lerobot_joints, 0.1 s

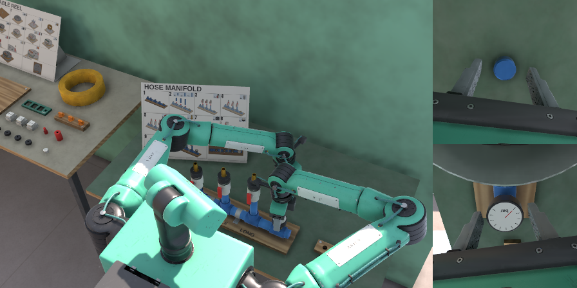R joints 102 33 -107 119 -86 76 164, 472 -97 100, 0 0 -100, 98 18 0, 65. L joints 91 9 -104 72 -93 68 -142, 696 -41 42, 19 -9 -98, -46 -89 -1, 65. Torso joints 547. Base. Camera -440 -440 1443, 59 37 -71, 49 -87 -5
{"right_j1.pos": 102.2, "right_j2.pos": 33.2, "right_j3.pos": -106.5, "right_j4.pos": 119.1, "right_j5.pos": -86.0, "right_j6.pos": 76.4, "right_j7.pos": 163.8, "right_grip.pos": 59, "left_j1.pos": 90.7, "left_j2.pos": 8.7, "left_j3.pos": -103.7, "left_j4.pos": 72.2, "left_j5.pos": -93.3, "left_j6.pos": 67.5, "left_j7.pos": -142.3, "left_grip.pos": 59, "t1.pos": 547.4, "forward.pos": 0.0, "left.pos": 0.0, "turn_left.pos": 0.0}

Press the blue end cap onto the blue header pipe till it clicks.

{"right_j1.pos": 103.0, "right_j2.pos": 33.4, "right_j3.pos": -105.9, "right_j4.pos": 119.2, "right_j5.pos": -84.9, "right_j6.pos": 77.1, "right_j7.pos": 164.1, "right_grip.pos": 59, "left_j1.pos": 89.6, "left_j2.pos": 8.3, "left_j3.pos": -104.7, "left_j4.pos": 72.2, "left_j5.pos": -95.1, "left_j6.pos": 66.3, "left_j7.pos": -138.7, "left_grip.pos": 59, "t1.pos": 547.4, "forward.pos": -0.1, "left.pos": 0.0, "turn_left.pos": 0.0}
